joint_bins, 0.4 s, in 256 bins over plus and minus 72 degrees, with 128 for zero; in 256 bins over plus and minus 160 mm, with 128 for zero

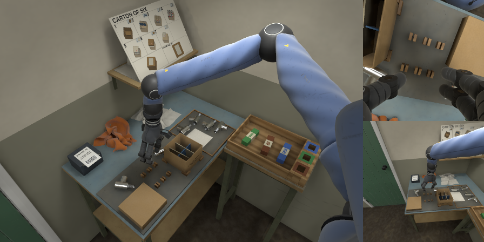R joints 103 31 -117 97 -63 12 38, 796 -131 151, -2 11 -99, -48 87 11, 54, tips 0 -40 177, 15 37 178, -15 37 178. Torso joints 756. Base. Camera 147 194 988, 60 -45 -67, -60 -80 0

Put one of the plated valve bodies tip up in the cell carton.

125 111 128 119 130 124 122 119 128 128 128 128 129 128 128 129 128 128 128 128 128
